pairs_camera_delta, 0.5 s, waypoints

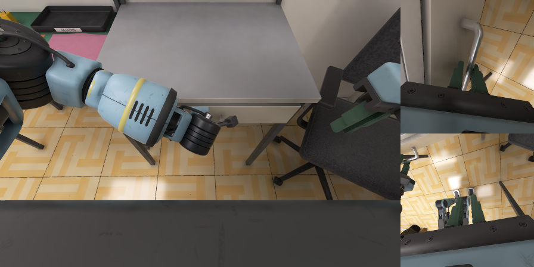R 279 -15 318, -17 46 87, 99 8 15, 16. L -1 -34 550, 0 -17 99, 0 99 17, 16. Base. Head 0 62. Camera 506, 0 -47 -88

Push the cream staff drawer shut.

R: position x=+0 y=+0 z=+0 | L: position x=+0 y=-9 z=+4 rotation rx=+0.2 ry=+0.0 rz=+0.0 grip=-1 | base forward=+0 left=+0 turn_left=+0.0 | head pan=-0.1 tilt=+0.0
